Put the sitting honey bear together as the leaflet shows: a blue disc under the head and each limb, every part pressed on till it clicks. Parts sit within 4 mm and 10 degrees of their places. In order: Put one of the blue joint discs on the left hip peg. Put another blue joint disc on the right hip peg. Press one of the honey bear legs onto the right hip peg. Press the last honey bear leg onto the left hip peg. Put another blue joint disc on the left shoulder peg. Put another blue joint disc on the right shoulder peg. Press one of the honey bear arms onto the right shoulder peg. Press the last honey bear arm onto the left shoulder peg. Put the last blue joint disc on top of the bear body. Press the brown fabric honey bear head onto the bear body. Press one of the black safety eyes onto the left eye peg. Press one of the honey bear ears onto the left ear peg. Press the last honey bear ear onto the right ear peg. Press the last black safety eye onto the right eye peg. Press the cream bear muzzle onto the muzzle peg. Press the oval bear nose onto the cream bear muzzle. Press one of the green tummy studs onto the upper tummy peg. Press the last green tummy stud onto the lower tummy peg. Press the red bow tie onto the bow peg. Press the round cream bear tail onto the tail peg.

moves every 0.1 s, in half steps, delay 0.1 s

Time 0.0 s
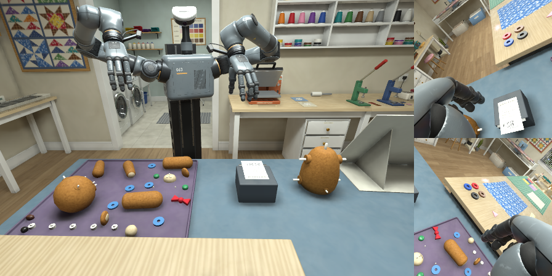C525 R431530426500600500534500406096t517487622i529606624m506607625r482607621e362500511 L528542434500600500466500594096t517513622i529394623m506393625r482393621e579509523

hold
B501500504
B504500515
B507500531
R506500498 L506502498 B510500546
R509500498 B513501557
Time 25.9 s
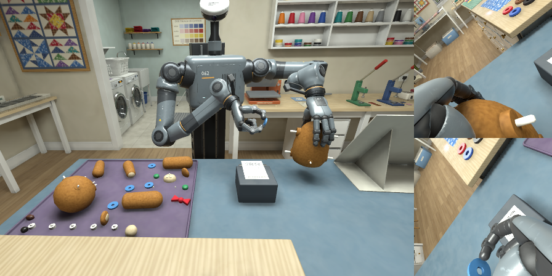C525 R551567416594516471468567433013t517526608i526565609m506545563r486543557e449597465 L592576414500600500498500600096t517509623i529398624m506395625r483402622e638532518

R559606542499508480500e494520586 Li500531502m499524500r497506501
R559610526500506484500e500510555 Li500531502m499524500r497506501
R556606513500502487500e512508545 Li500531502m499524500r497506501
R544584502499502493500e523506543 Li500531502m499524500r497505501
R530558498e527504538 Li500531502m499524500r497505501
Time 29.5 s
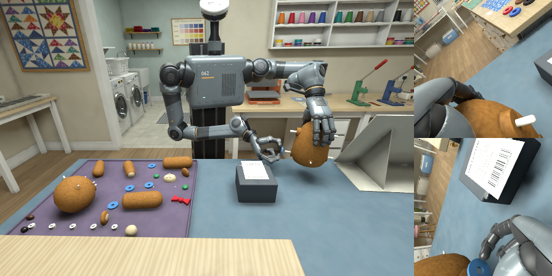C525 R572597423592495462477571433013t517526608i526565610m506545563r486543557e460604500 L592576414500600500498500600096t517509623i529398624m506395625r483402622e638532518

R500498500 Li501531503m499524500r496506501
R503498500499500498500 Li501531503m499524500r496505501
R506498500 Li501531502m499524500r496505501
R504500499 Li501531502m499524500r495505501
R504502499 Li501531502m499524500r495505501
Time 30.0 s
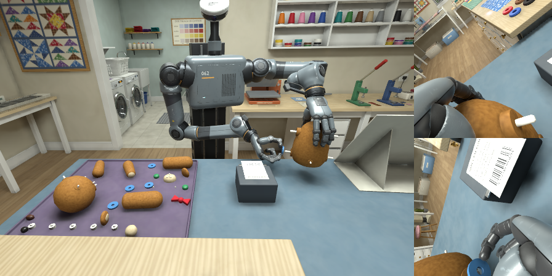C525 R573597423592494462477571433013t517526608i526565610m506545563r486543557e462604501 L592576414500600500498500600096t517509623i529398624m506395625r483402622e638532518

R504502499 Li501531502m499524500r495505501
R503502500e508498506 Li501531503m499524500r495505501
R502502499 Li501531503m499524500r495505501
R502502499 Li501531503m499524500r495505500
R504500499 Li501531502m499524500r495505500
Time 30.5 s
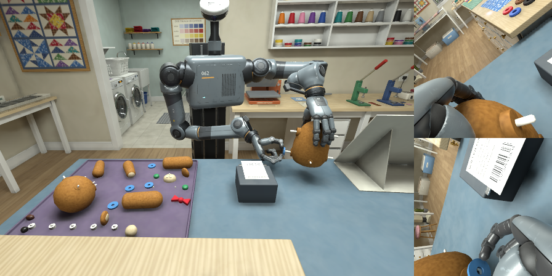C525 R574597422592494462477571433013t517526608i526565610m506545563r486543557e463604502 L592576414500600500498500600096t517509623i529398624m506395625r483402622e638532518

R504500499 Li501531502m499524500r495505500
R506498498 Li501531502m499524500r495506501
R506498498 Li501531502m499524500r495506501
R507498499 Li501531503m499524500r495506501
R509500498 Li501531503m499524500r495506501
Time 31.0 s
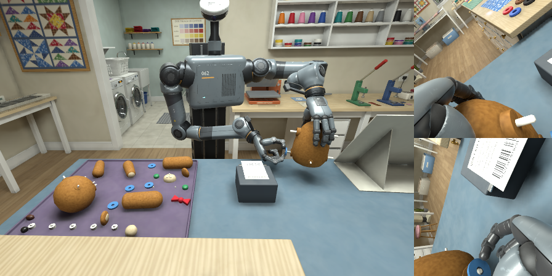C525 R575597422592494462477571433013t517526608i526565610m506545563r486543557e465604501 L592576414500600500498500600096t517509623i529398624m506395625r483402622e638532518

R510500497 Li501531502m499524500r495506501
R509500498 Li501531502m499524500r495506501
R507498499 Li501531502m499524500r495505501
R506498498 Li501531502m499524500r495505501
R506500498 Li502531503m499524500r495505501
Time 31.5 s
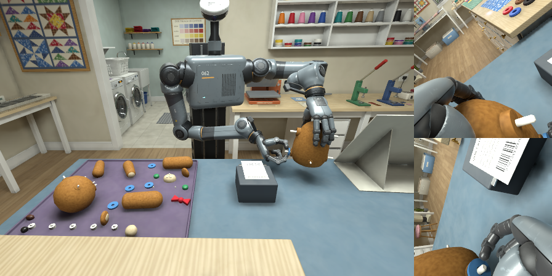C525 R578597421592494462477571433013t517526608i526565610m506545563r486543557e467604500 L592576414500600500498500600096t517509623i529398624m506395625r483402622e638532518

R504500499 Li502531503m499524500r495505501
R503500500 Li502531503m499524500r495505501
R504498499 Li502531502m499524500r495505501
Li502531502m499524500r495505501
Li502531502m499524500r495505501
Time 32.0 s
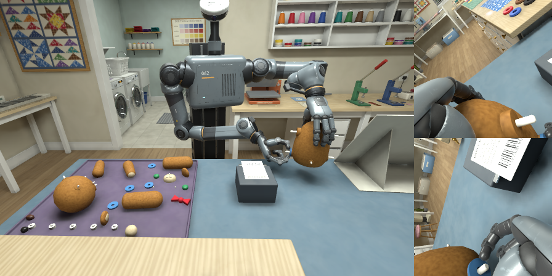C525 R579597420592494462477571433013t517526608i526565610m506545563r486543557e469604500 L592576414500600500498500600096t517509623i529398624m506395625r483402622e638532518

Li502531502m499524500r495505501
Li502531503m499524500r495505501
Rt503509497i499488494 Li502531503m499524500r495505501
Rt501504498i499494497 Li502531503m498524500r494505500
Rt499500500i500500501 Li502531502m498524500r494505501
Rt500499500i500501500 Li502531502m498524500r494505501
Rt500498500i500502500 Li502531502m498524500r495506501
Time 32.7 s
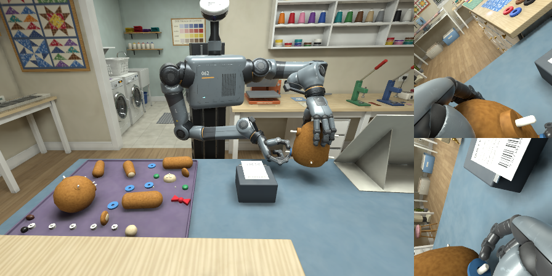C525 R579597420592494462477571433013t517526608i526565610m506545563r486543557e469604500 L592576414500600500498500600096t517509623i529398624m506395625r483402622e638532518

Rt500497500i500503500 Li502531502m498524500r494505501
Rt500496500i500504500 Li502531502m498524500r494505500
Rt501492500i501508500m500499505r500498504 Li502531503m498524500r494505500
Rt501495499i501507499m500500506r500498506 Li502531503m498524500r494505501
Ri500504499m500500506r500498507 Lt504449500i502531502m498524500r494506501
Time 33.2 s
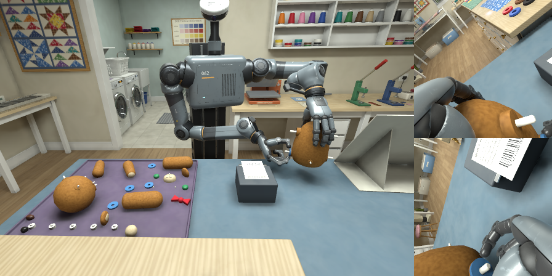C525 R579597420592494462477571433023t517519608i526572610m506544566r487542559e469604500 L592576414500600500498500600096t517509623i529398624m506395625r483402622e638532518

Rt500501500m500500506r500499506 Li502531502m498524500r494506501
Rm500500505 Li502531502m498524500r494505501
Rm500499504 Li502531502m498524500r494505501
R482500507r500500501 Li502531503m498524500r494505501
R456500516 Li502531503m498524500r494505500
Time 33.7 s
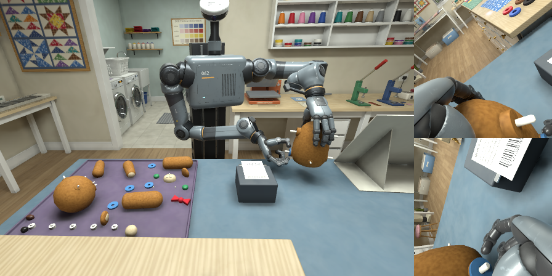C525 R579597420592494462477571433024t518518608i526574609m506544573r487540566e469604500 L592576414500600500498500600096t517509623i529398624m506395625r483402622e638532518

R432478521501500502500m500500501 Li502531503m498524500r494505500
R416446519501500504500 Li502531502m498524500r494505501
R410422503501498510500 L498496501502510499500i502531502m498524500r494506501
R413412484501496517500e458504460 L501496502502526499500i502531502m498524500r494506501
R413412466504496523500e473502434 L501496502499542498500i502531502m498524500r494505501
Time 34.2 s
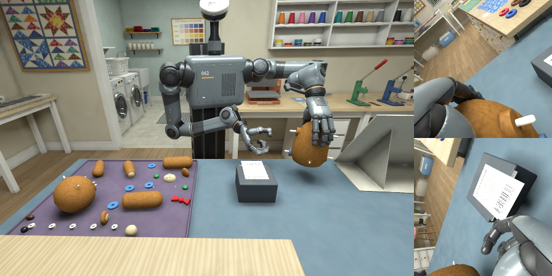C525 R558585424593499463474570434024t518519608i526574609m506544575r487540566e456604505 L592576415500600500504500600096t517509623i529398624m506395625r483402622e638532518

R412418452504494526500e492500426 L501496502499556498500i502531503m498524500r494505501
R412426443504494526500e501496418 L503494503500564497500i502531503m498524500r494505501
R412432436503494529500e498488399 L503494503500566497500i502531503m498524500r494505500
R409438430505494530500e497480395 L504494502499566498500i502531502m498524500r494505500
R407446427503494531500e501474399 L503496500500568500500i502531502m498524500r494505501
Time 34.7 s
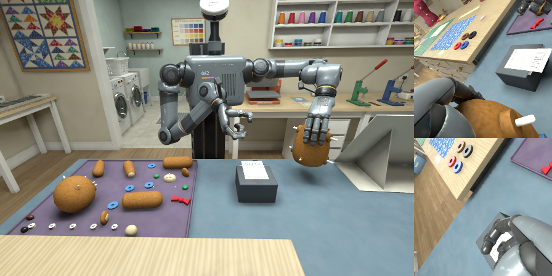C525 R536567411592521468462565434024t518519608i526574609m506544575r487540566e452603483 L593576415502600499552500586096t517509623i529398624m506395625r483402622e638529519

R405454428504494533500e496468406 L503496500502568499500i502531502m498524500r494506501
R402458431506494535500e478456406 L504496502502568499500i502531502m498524500r494506501
R399466434504492536500e466452416 L504496502502566499500i502531503m498524500r494505501
R392472437504492536500e460450429 L501498502502568499500t503449500i502531503m498524500r494505501
R388480445505492537500e437446441 L502498499502568499500i502531503m498524500r494505501
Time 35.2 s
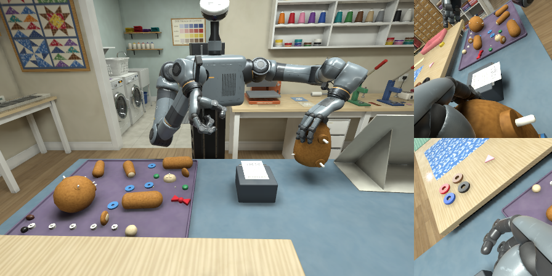C525 R506556391581553477447553434024t518519608i526574609m506544575r487540566e447593458 L594576415501600498595500531096t517509623i529398624m506395625r483402622e637537508

R386488455505492540500e397432456 L502496499502568499500i502531502m498524500r494505500
R383496468504492541500e379426482 L503496500502568499500i502531502m498524500r494505500
R378504480504492541500e375424507 L501496502502568499500i502531502m498524500r494505501
R381518496505492540500e374422534 L500498500502566499500i502531502m498524500r494506501
R383528507505492540500e370412558 L502498499503568497500i502531503m498524500r494506501e472482442
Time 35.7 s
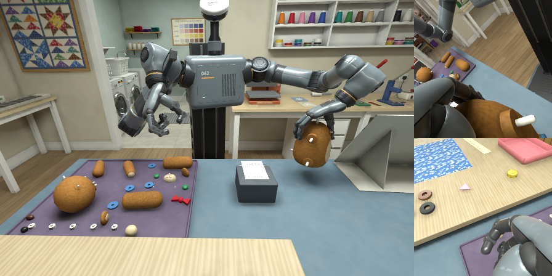C525 R477555382560579486437536431024t518519608i526574609m506544575r487540566e420575450 L595576415499600497596500473096t517509623i529398624m506395625r483402622e631542491

R388538516505492540500e379404579 L502498499502568496500i503531503m498524500r494505501e479458447
R394550527505492537500e406418587 L502496499500568497500i503531502m498524500r494505501e480450454
R405562533506492535500e441460585 L499494498500566500500i503531502m498524500r494505501e478450461
R412574535506492535500 L500496497499566498500i503531502m498524500r494505501e479438463
R423588533504494533500 L503496497500556497500i503531503m498524500r494505500e481436474
